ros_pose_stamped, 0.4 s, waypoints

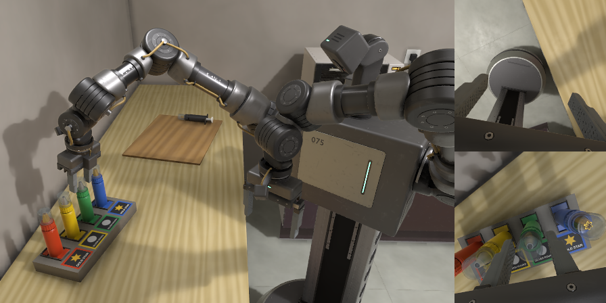R 536 -575 166, 5 -21 -98, -97 -25 0, 44. L 385 -45 214, 0 0 -100, 0 -100 0, 110. Base. Camera 938 256 742, -69 -53 -49, -62 79 1
right_pose: {position: {x: 0.5355, y: -0.5745, z: 0.1663}, orientation: {x: 0.785, y: -0.609, z: 0.085, w: 0.068}}
right_gripper: {position: 0.0441}
left_pose: {position: {x: 0.3846, y: -0.0455, z: 0.2135}, orientation: {x: -1.000, y: 0.000, z: 0.000, w: 0.000}}
left_gripper: {position: 0.1100}
base: {forward: 0.0000, left: 0.0000, turn_left: 0.000}

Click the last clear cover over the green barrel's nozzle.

right_pose: {position: {x: 0.5304, y: -0.5712, z: 0.2158}, orientation: {x: 0.785, y: -0.609, z: 0.085, w: 0.068}}
left_pose: {position: {x: 0.3842, y: -0.0453, z: 0.2134}, orientation: {x: -1.000, y: 0.000, z: 0.000, w: 0.000}}
